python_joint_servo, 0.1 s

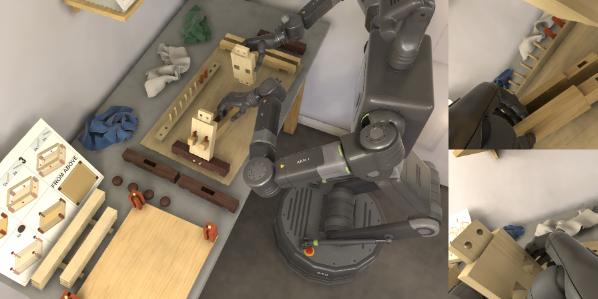R joints 83 75 -103 126 -4 -17 158, 465 -163 197, 24 88 -40, 97 -25 2, 74, tips 14 2 125, 20 91 126, 4 91 125, -13 91 122, -27 90 109. L joints 65 17 -82 108 13 -94 59, 484 -1 88, 27 25 -93, -93 32 -19, 15, tips 15 -32 124, 21 -61 125, 4 -62 125, -12 -63 122, -27 -58 109. Torso joints 290. Base. Camera 245 868 1223, 16 -53 -83, -97 -25 -3
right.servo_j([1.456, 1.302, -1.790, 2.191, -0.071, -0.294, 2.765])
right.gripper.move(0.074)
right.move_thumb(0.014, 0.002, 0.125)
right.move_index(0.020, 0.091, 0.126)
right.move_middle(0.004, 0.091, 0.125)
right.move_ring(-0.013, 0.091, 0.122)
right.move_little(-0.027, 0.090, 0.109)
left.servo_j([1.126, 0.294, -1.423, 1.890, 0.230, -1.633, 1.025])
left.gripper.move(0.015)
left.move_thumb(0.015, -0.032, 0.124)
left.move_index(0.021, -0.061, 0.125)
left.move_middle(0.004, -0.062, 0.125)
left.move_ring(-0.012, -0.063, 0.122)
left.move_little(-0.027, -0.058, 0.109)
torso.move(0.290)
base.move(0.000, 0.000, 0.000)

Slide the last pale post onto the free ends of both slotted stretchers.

right.servo_j([1.457, 1.302, -1.790, 2.192, -0.070, -0.295, 2.764])
right.gripper.move(0.060)
right.move_thumb(0.016, 0.031, 0.124)
right.move_index(0.021, 0.077, 0.126)
right.move_middle(0.004, 0.083, 0.124)
right.move_ring(-0.013, 0.087, 0.122)
left.servo_j([1.122, 0.326, -1.388, 1.919, 0.255, -1.610, 1.030])
left.gripper.move(0.000)
left.move_thumb(0.018, -0.055, 0.114)
left.move_index(0.020, -0.048, 0.121)
left.move_middle(0.004, -0.056, 0.123)
left.move_ring(-0.012, -0.059, 0.121)
left.move_little(-0.027, -0.057, 0.109)
